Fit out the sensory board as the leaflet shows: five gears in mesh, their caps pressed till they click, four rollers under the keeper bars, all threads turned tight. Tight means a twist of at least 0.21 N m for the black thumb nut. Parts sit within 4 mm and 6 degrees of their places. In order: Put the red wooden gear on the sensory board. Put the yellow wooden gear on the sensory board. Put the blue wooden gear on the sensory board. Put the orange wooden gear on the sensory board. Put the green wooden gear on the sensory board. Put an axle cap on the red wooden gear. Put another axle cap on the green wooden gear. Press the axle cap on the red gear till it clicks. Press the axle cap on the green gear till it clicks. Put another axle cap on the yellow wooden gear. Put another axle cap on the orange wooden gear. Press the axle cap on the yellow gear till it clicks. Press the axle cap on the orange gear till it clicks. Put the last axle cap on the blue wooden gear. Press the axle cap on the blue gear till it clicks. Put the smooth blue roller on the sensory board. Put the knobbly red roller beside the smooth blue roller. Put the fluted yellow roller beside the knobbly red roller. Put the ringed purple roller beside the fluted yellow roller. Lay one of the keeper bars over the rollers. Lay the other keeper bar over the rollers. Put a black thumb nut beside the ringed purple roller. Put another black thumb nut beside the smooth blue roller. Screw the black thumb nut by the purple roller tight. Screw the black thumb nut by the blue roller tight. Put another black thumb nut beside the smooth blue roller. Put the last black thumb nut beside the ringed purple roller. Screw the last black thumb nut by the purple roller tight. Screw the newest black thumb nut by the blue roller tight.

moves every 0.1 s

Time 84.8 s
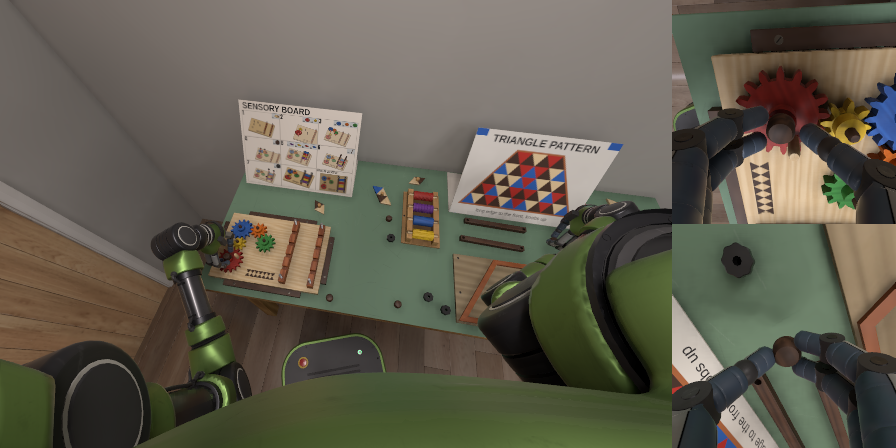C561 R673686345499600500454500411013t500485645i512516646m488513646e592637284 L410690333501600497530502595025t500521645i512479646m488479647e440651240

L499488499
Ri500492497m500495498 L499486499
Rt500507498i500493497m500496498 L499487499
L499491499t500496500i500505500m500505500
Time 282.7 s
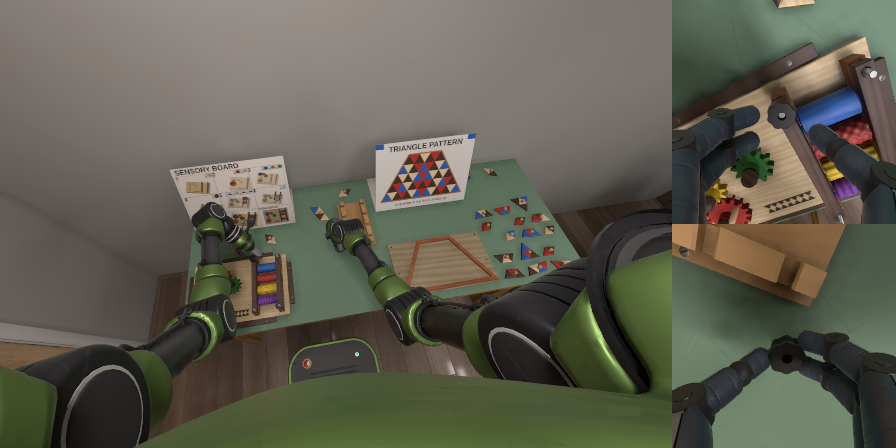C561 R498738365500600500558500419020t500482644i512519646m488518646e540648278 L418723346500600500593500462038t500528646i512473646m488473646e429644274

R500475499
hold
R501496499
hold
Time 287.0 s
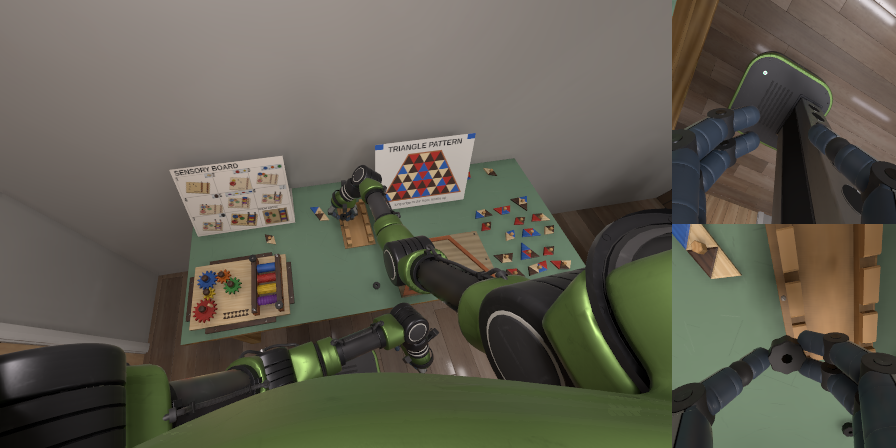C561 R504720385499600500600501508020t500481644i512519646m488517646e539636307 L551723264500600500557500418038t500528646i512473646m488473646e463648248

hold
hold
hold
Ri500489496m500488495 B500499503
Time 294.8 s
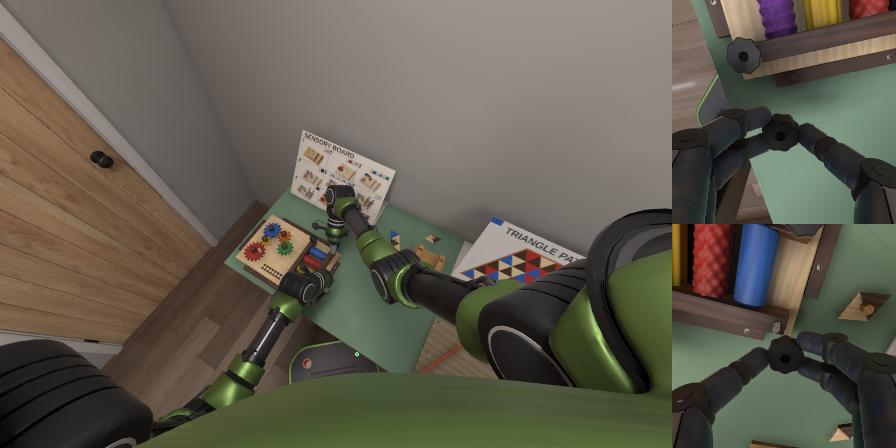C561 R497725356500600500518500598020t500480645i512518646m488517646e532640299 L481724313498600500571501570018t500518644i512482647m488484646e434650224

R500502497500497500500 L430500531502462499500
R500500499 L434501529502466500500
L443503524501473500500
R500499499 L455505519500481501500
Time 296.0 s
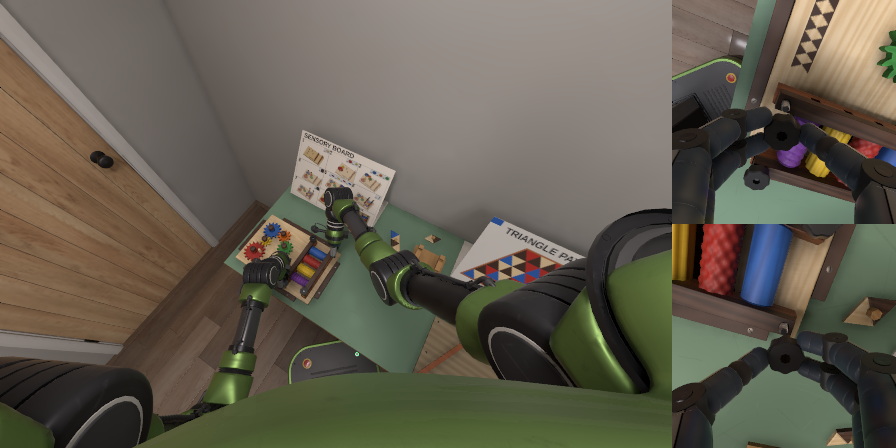C561 R496726355500600500516500599020t500480645i512518646m488517646e532640298 L451725326500600500528500596020t500519645i512482646m488482646e440650225

R501500500 Lt500494498m500503499
hold
Lm500503499
hold
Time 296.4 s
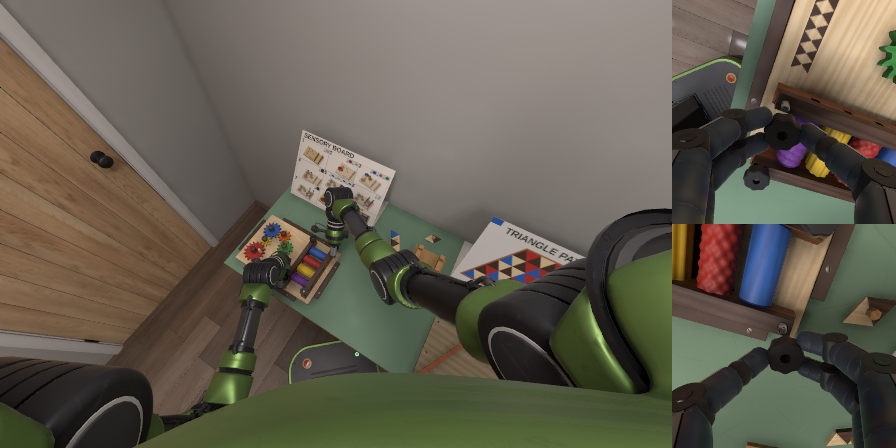C561 R497726355500600500516500599020t500480645i512518646m488517646e532640298 L451725326500600500528500596020t500519645i512482646m488482646e440650225

R500499499
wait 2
R495501499 L496502501
R490504499 L493505503501500500500
R490505499 L493507503
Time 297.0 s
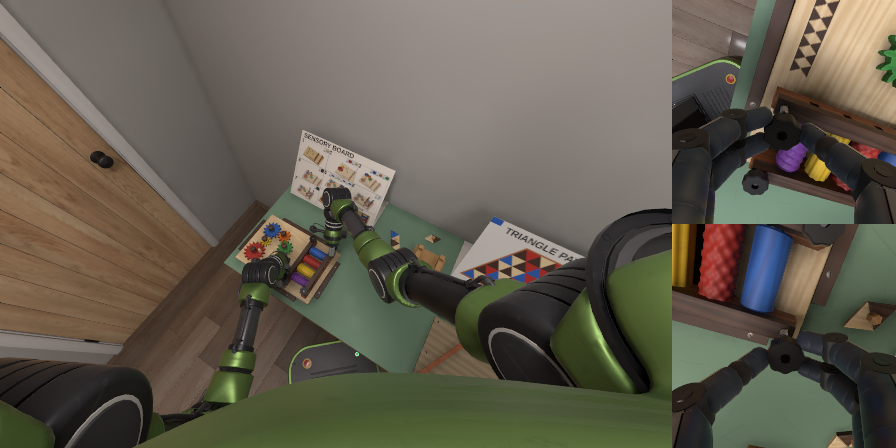C561 R494727355500600500516500599020t500480645i512518646m488517646e531639299 L450726327500600500528500596020t500519645i512482646m488482646e440650226

R494505499 L496507502
R498505500 L498507500
R500505499 L500506499
R501506499 L501506499
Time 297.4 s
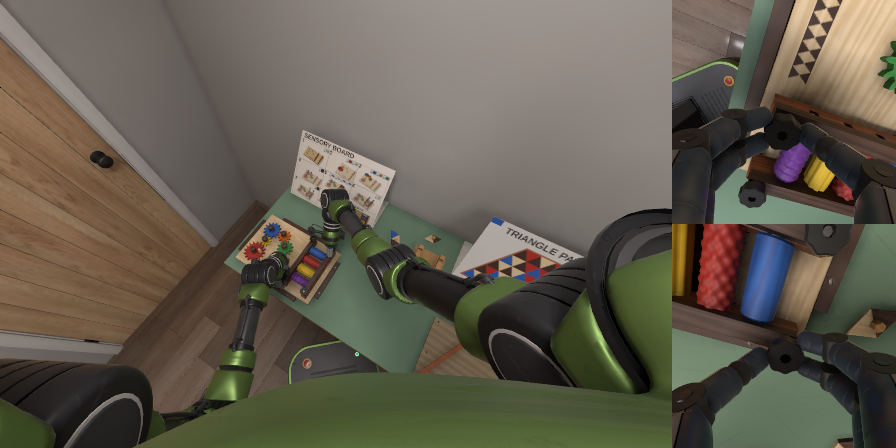C561 R493729355500600500516500599020t500480645i512518646m488517646e530638301 L449729327500600501528499596020t500519645i512482646m488482646e440650226

R501506498 L501506499
R501505499 L501505499
Rt500513495m500489496
hold
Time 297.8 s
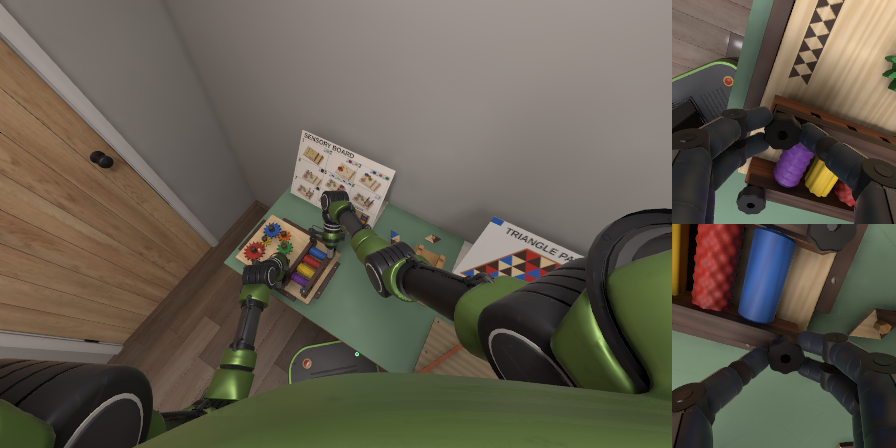C561 R494731355500600500516500599020t500480645i512518646m488517645e529637302 L449731327500600501528499596020t500519645i512482646m488482646e440650227

hold
hold
hold
R499499499500517500500 L500499499500516500500
R499499499500533500500 L500499499500533500500
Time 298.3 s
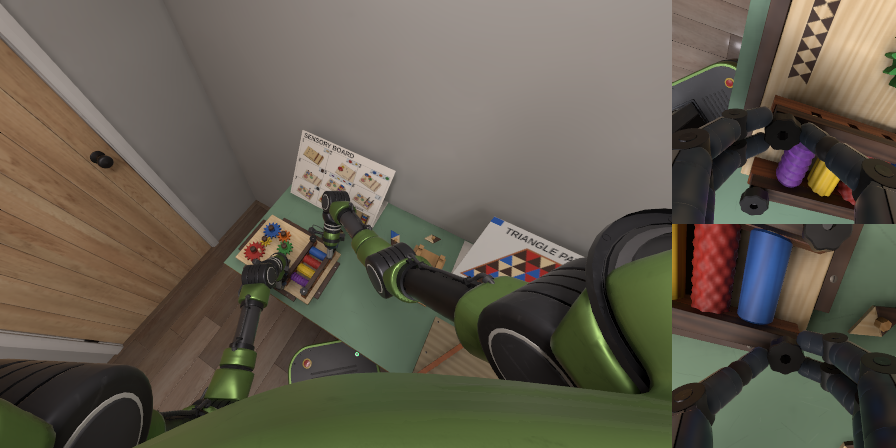C561 R494731355500600500524500597020t500480645i512518646m488517645e529638301 L449731327500600500536500593020t500520645i512483646m488482646e440650227

R499499499501548500500 L501499499500548501500
R499499500501558500500 L501500499500559501500t500493498m500503499
R499499500501567501500 L501499499500568500500t500492498i500508497m500504499
R499499500500574501500 L501499499500574499500
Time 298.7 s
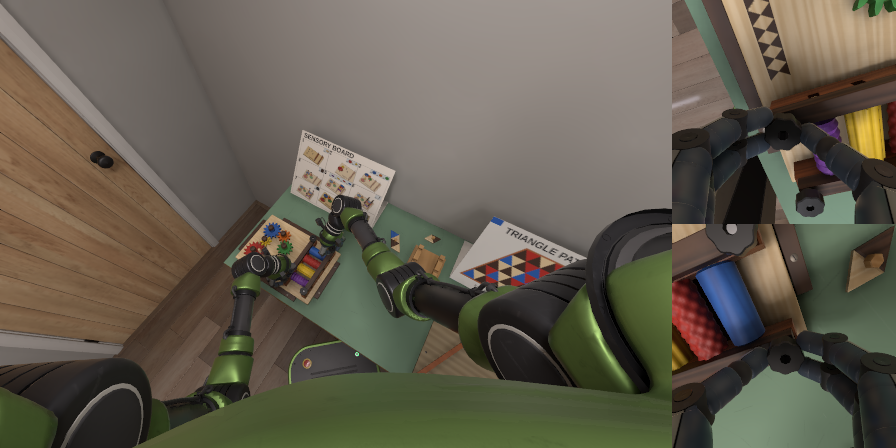C561 R493731356501600501580499560020t500480645i512518646m488517645e535643292 L449731327499600500587501549020t500520645i512483646m488483646e441651234

R499499500500576501500t500514495m500488496 L501499499500576499500t500491497
R500499500500577501500 L501499499499577500500t500490497i500509497m500505499
R500499500501575501500 L500499499499575500500t500491497
R500498500502569501500 L500499499499569500500m500505499
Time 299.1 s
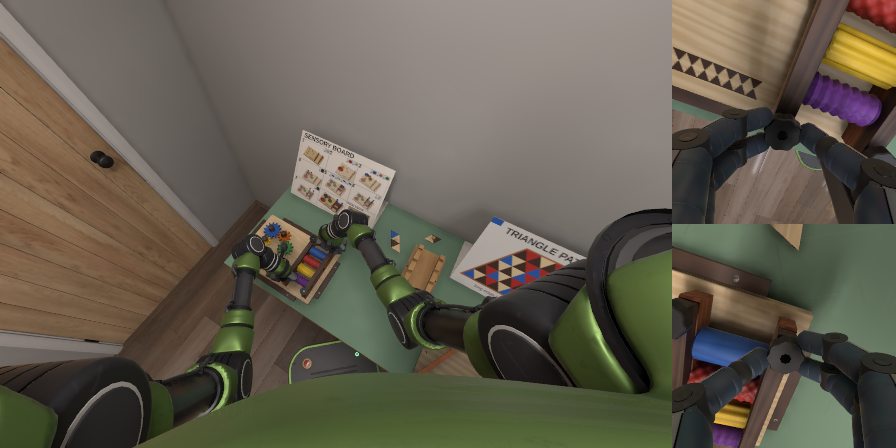C561 R493731356501600499597499475020t500480645i512518646m488517646e542649277 L449731327500600501593501463019t500519645i512483646m488483646e440651248

R500498500502561501500 L500499499499561500500t500492498i500508497m500504499
R500497500501548501500t500510497i500494498m500492497 L500498499499548500500t500495498i500506498m500503499
R500492500501514501500t500503499i500498499m500498499 L500494499499515501500t500499500i500502500m500501500
R500487499501480500500t500499500i500501500m500501500 L501490499499480501500t500501500i500499500m500499500
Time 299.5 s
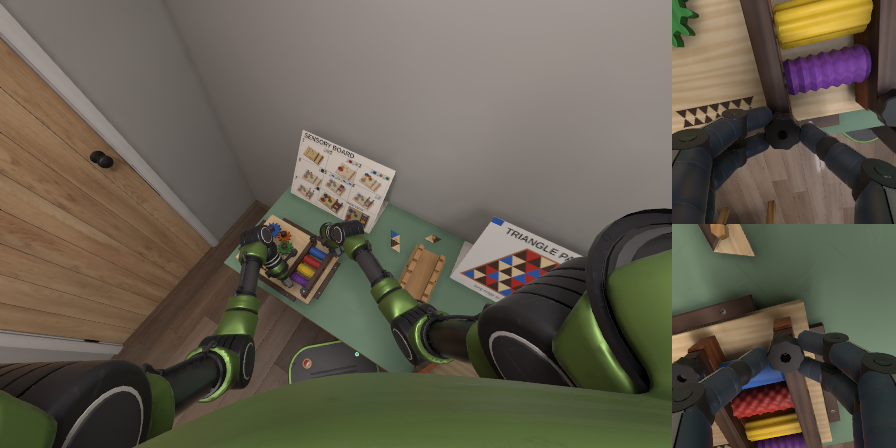C561 R493730356500600500577500437022t500480645i512519646m488517646e543650269 L449730326500600501568500427021t500520645i512482647m488482647e440650256

R500484499501452500500t500498500i500502500m500502500 L501487500500452500500t500502500i500498500m500498500
R500488498500437500500 L501488499500436500500t500502499i500497499m500497499
R499495497499428500500m500503500 L500493499501428499500m500498500
R498498499499423501500t500499500i500502500m500503500 L500497499501425499500t500502500i500497500m500498500
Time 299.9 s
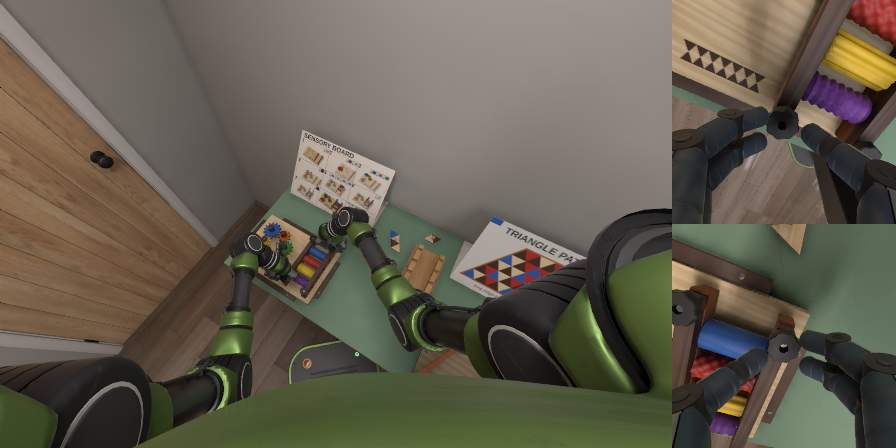C561 R493727356502600501600498502025t500478645i512521646m488520646e542649276 L449727327499600500600501491026t500522645i512480646m488479646e440651247

R499500499499422501500t500498500 L500500500501424499500m500498501
R499502499498422501500m500502501 L500502500501423499500
R500505497498426500500t500499501 L500505500501426499500
R500507497498433500500 L500508499502434500500m500499500
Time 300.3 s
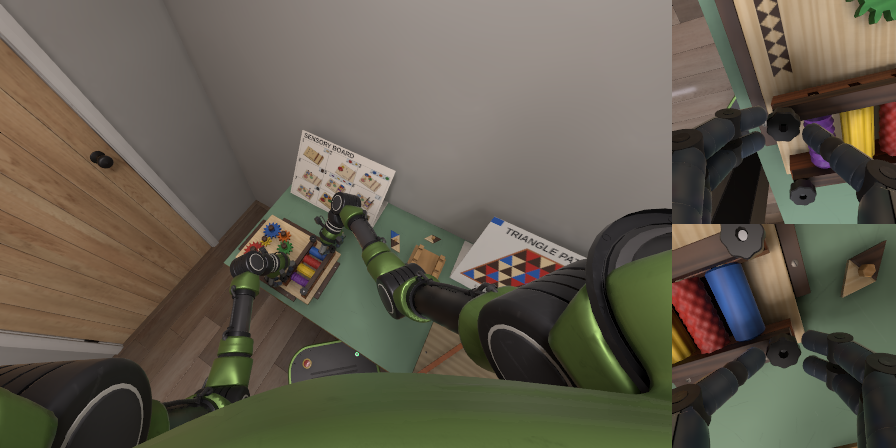C561 R493728356501600502562498579029t500476645i512522646m488522647e536644291 L449728327500600498570501571028t500523645i512478646m488478647e441651232

R500509496498440500500 L500509499502441500500
R500507497498463500500t500505500i500496501m500495500 L501508499502464501500t500496501i500504501m500505500
R500504497498497500500 L501505500502498500500t500500501
R500501498499528500500 L501503500501528501500t500499500i500501500m500501500
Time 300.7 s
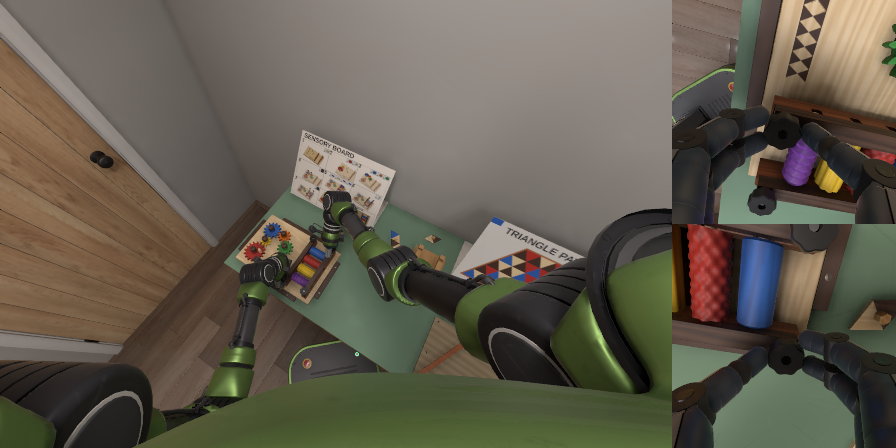C561 R493730356500600500532500595023t500480646i512519647m488521647e531639300 L449731327500600500544500590025t500523646i512481647m488481647e441651228

R501501499500549500500t500503499i500499499m500497499 L501501499500549501500t500496498i500502499m500502499
R500500499500562500500t500507497i500496498m500493497 L502499499500562500500t500491497i500504498m500505498
R500500499500571500500t500509496i500495497m500492496 L502498499500571499500t500488495i500507497m500508497
R500499499500576501500t500507497i500496498m500493497 L501499499500576499500t500486494i500510496m500509496
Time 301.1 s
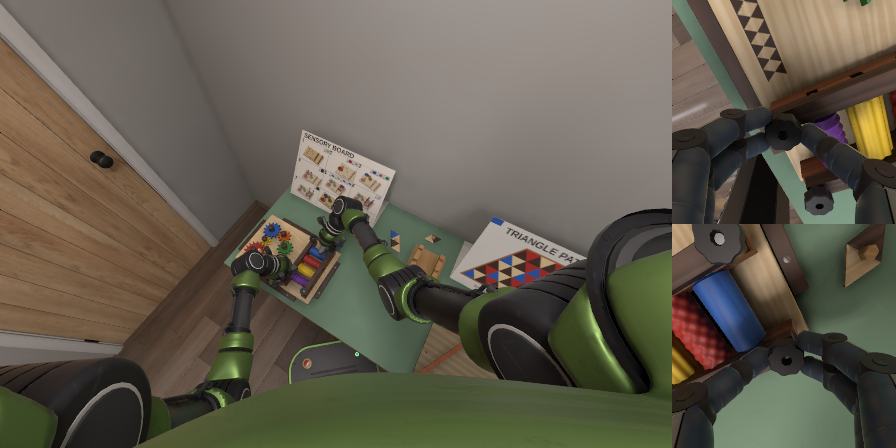C561 R493731356501600500586499551020t500481645i512518646m488519646e536644291 L449731327499600500592501539020t500520644i512482646m488483646e441651235

R500499499501577501500t500508497i500495498m500493498 L501499499500577499500t500487495
R501498499501577501500t500511496i500493498m500490497 L500498499500577500500t500486495i500511497m500511497
R500498498501573501500t500513495i500491497m500488496 L500497499500573500500t500484494i500513496m500512496
R500498498501565501500 L500498499499565500500m500513496
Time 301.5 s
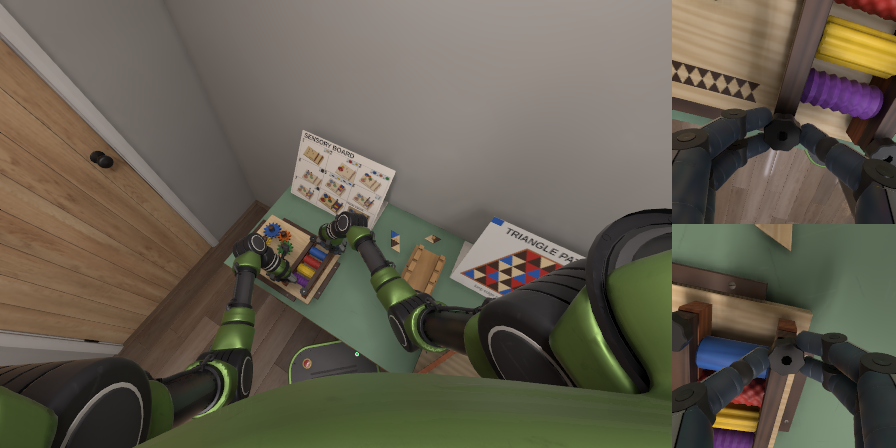C561 R493731356501600499594499466020t500482644i512518646m488518646e542649276 L450731326500600502589501454019t500519644i512482646m488483646e440651249

R500498498502558501500i500491497 L500498499499558500500t500485494i500512496m500512496
R500495498502532501500t500506498i500496499m500495499 L500495499499532500500t500493498i500506498m500506498
R499489498501497501500t500499500i500501500m500501500 L501490500499497500500t500501500i500499500m500500501
R499484497501465500500t500498500i500502500m500502500 L501487500500464501500t500502500i500498500m500499500
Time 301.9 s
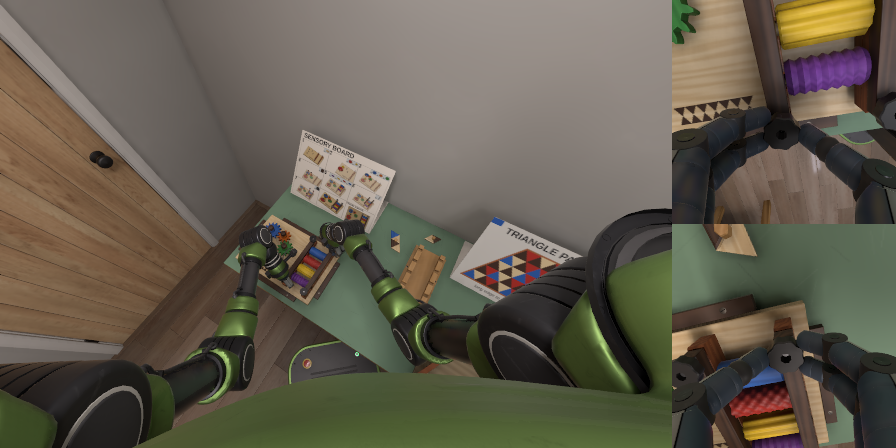C561 R493729355500600499580500441022t500480645i512519646m488519646e544650269 L450730326500600500572500431022t500520644i512481646m488481647e440650255

R499485498501443500500t500498500i500502500m500503500 L501486500500443501500t500502500m500499499
R499491498501431500500m500502500 L501491499500432500500
R500498499500425500500t500498500i500502500m500502500 L500495500500426499500i500498500m500498500
R499499500499423500500 L500499501501424499500t500501500m500497500
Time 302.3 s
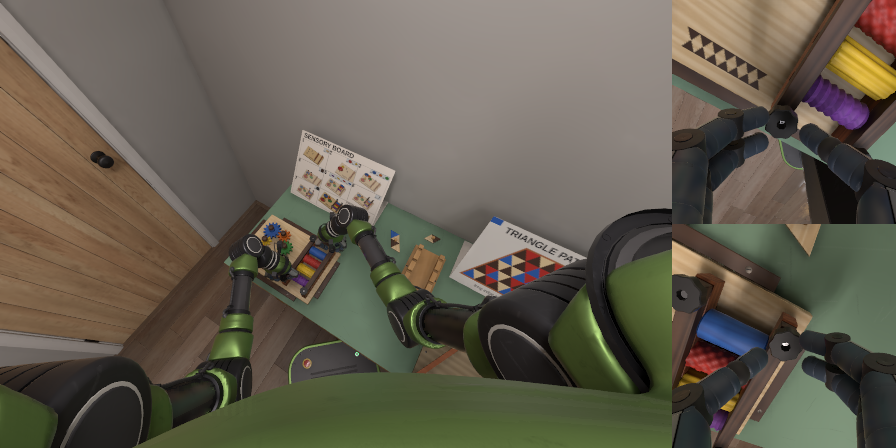C561 R493727356501600501599499514026t500478645i512521646m488521646e541649278 L450727327499600500600501502024t500521644i512480646m488480646e440651245

R500502500499423500500t500498500i500502500m500501500 L500501501501423499500t500502501i500498501m500497501
R500503499498424500500t500498501i500502501 L500504499501424500500t500502501
R501506498498430500500 L500506499502430500500t500502501
R501507498498438500500 L500508499502439500500i500499500m500499500
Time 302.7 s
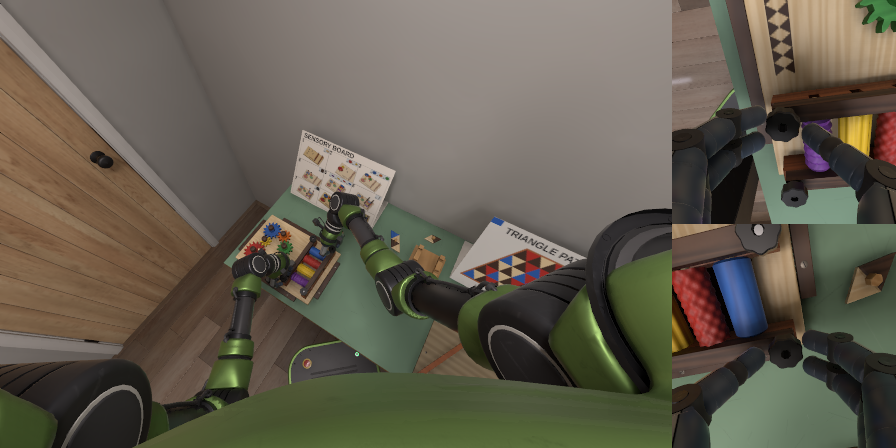C561 R493728356500600501554499584029t500476645i512523647m488522646e535643293 L449728327500600499564501577028t500523645i512478647m488478647e441651231

R501508498499448500500t500503500i500497500m500497500 L500509500503449500500t500497500i500504500m500503500
R501506498499478499500t500505500i500495500m500496500 L500507500502478500500t500497499i500503499m500502499
R500503498499511499500t500501500i500499500m500500501 L501504499501511501500t500490497i500509498m500508498
R500501499499538499500t500506498i500495499m500496499 L501501499501538501500t500483493i500514495m500514495
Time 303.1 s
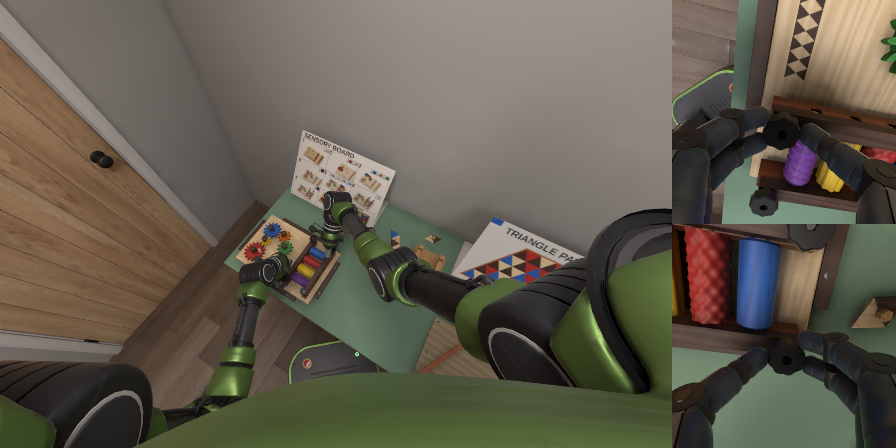C561 R493730355500600500536500593025t500479646i512520647m488521647e531639300 L450731327500600500547500588022t500520645i512481646m488481646e441651228

R500500499500556500500t500512495i500491496m500490496 L501500499500556501500t500481492i500516494m500515495
R500500499500566500500t500517493i500487495m500486495 L501500499500567500500t500481492
R500499499501574501500t500515494m500486495 L501500499500574500500i500514495
R500499499500576501500i500490497m500486496 L501499499500577499500t500482493
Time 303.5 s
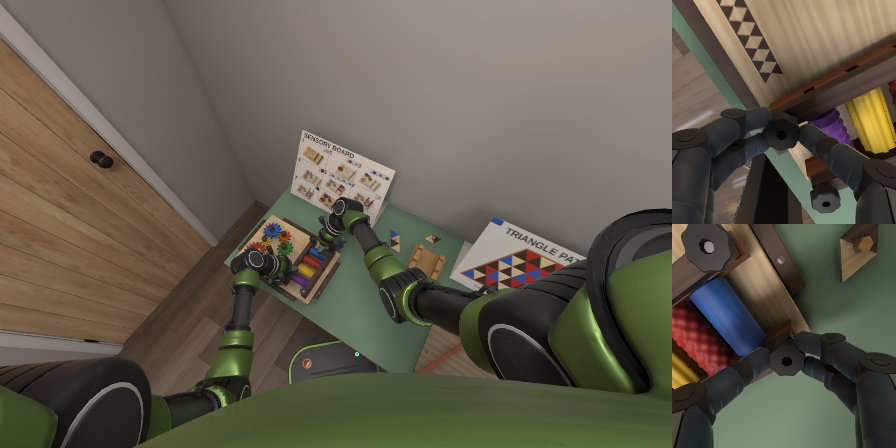C561 R493731356501600500590499543019t500482644i512517645m488520646e537645289 L449731327498600500595501531020t500519644i512482646m488482645e441651236

R500499499501577501500 L500499499500577499500
R500499498501576501500 L500499499499576499500
R500498498501570501500m500486495 L500499499499570500500
R500499498501563501500 L500499499499563500500
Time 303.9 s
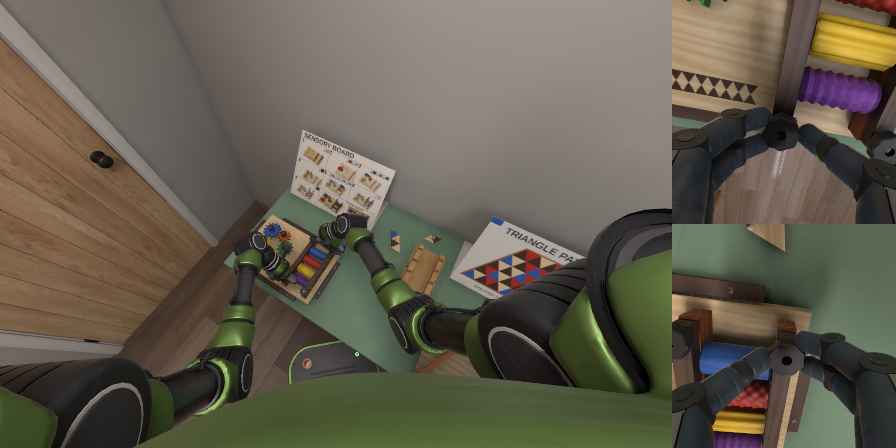C561 R493731356501600499591499460019t500482644i512517646m488520646e542649275 L449731326500600502586501448020t500519644i512482646m488482645e440651250

R500498498501551501500t500510497i500493498m500490497 L500498499499551500500t500487495i500511496m500510497
R499493497501518501500t500503499i500498499m500497499 L500494500499519500500t500496499i500504499m500503499
R498487497501483501500t500499500i500501500m500501500 L501490500499483500500t500501500i500499500m500499500
R498485497501454500500t500498500i500502500m500503500 L501487500500454500500t500502500i500499500m500499500
